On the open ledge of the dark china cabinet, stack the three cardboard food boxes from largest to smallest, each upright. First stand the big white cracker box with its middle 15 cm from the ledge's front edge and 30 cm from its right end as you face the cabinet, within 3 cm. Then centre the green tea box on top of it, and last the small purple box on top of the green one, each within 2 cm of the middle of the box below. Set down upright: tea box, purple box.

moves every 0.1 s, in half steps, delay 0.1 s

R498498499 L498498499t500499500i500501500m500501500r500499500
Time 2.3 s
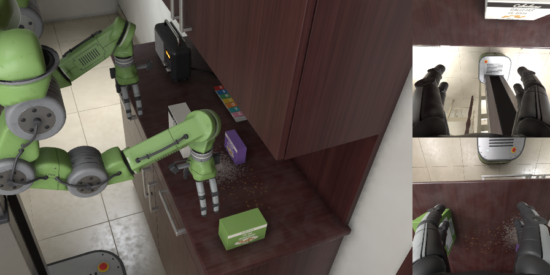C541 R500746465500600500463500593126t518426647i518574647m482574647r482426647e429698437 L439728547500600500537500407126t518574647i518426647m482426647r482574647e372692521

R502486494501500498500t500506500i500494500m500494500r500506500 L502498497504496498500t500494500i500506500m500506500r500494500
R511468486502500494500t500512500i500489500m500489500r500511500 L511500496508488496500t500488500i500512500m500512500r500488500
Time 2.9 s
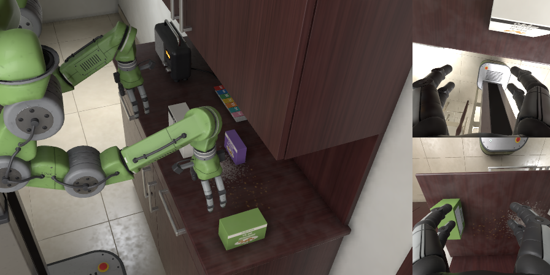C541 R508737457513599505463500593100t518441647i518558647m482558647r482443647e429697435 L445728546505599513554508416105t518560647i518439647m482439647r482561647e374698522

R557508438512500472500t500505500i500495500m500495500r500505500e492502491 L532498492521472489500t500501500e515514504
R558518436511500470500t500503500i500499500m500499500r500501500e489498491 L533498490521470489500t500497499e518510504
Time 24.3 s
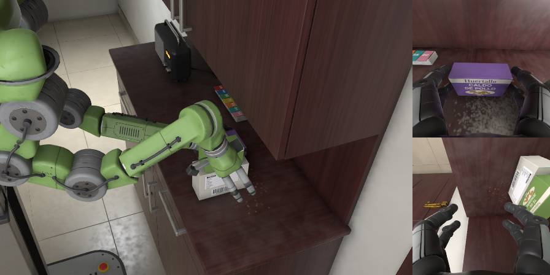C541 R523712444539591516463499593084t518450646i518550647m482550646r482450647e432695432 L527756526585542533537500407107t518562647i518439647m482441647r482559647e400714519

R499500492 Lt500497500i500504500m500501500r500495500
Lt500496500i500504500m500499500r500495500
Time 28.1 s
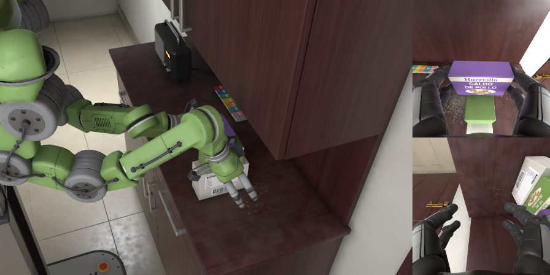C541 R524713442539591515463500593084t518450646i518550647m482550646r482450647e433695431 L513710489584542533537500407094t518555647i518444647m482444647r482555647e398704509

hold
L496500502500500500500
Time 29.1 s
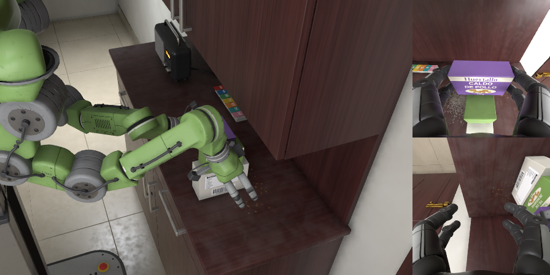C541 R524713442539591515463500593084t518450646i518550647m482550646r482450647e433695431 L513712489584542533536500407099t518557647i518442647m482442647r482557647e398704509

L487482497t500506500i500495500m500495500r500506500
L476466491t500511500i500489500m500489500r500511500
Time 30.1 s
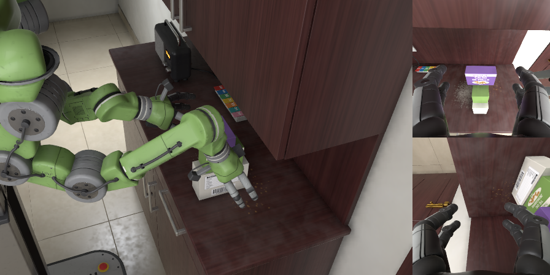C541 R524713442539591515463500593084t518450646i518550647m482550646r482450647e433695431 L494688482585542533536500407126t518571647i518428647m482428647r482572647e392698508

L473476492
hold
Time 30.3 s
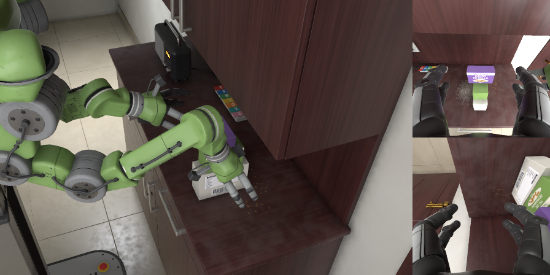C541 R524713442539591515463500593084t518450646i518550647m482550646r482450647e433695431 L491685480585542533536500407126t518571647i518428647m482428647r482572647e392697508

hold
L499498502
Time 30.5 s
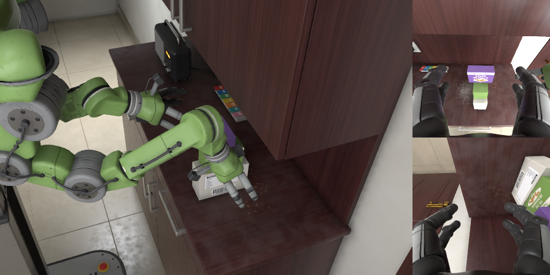C541 R524713442539591515463500593084t518450646i518550647m482550646r482450647e433695431 L491685480585542533536500407126t518571647i518428647m482428647r482572647e392697508

hold
hold
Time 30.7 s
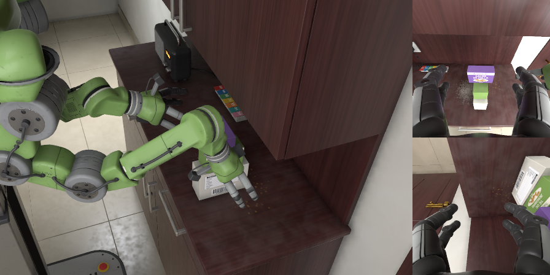C541 R524713442539591515463500593084t518450646i518550647m482550646r482450647e433695431 L491685480584542533536500407126t518571647i518428647m482428647r482572647e392697508

hold
hold
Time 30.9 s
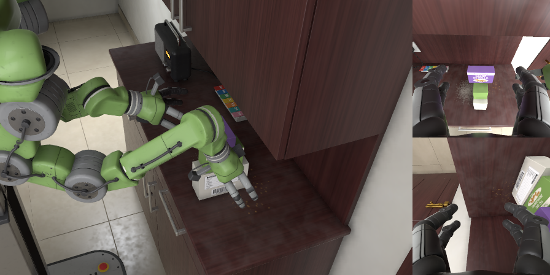C541 R524713442539591515463500593084t518450646i518550647m482550646r482450647e433695431 L491685480584542533536500407126t518571647i518428647m482428647r482572647e392697508

hold
hold
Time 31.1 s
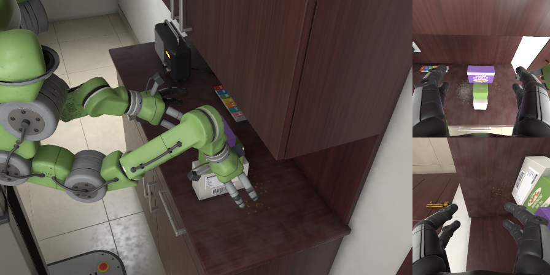C541 R524713442539591515463500593084t518450646i518550647m482550646r482450647e433695431 L491685480584542533536500407126t518571647i518428647m482428647r482572647e392697508

hold
hold
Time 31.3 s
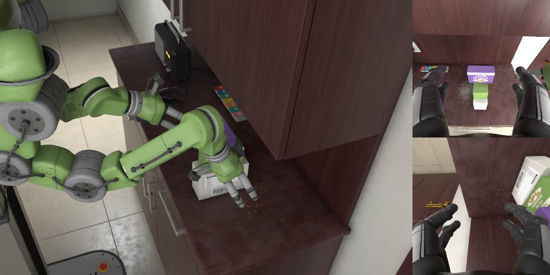C541 R524713442539591515463500593084t518450646i518550647m482550646r482450647e433695431 L491685480584542533536500407126t518571647i518428647m482428647r482572647e392697508

hold
hold
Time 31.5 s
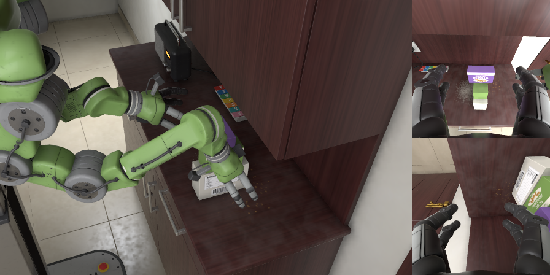C541 R524713442539591515463500593084t518450646i518550647m482550646r482450647e433695431 L491685480584542533536500407126t518571647i518428647m482428647r482572647e392697508

hold
hold
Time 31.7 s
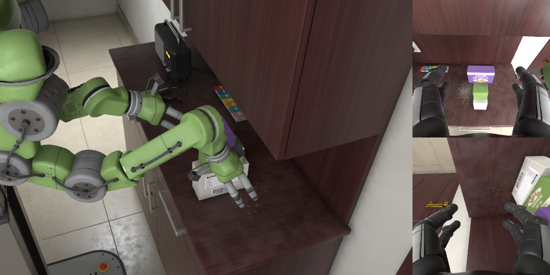C541 R524713442539591515463500593084t518450646i518550647m482550646r482450647e433695431 L491685480584542533536500407126t518571647i518428647m482428647r482572647e392697508

done
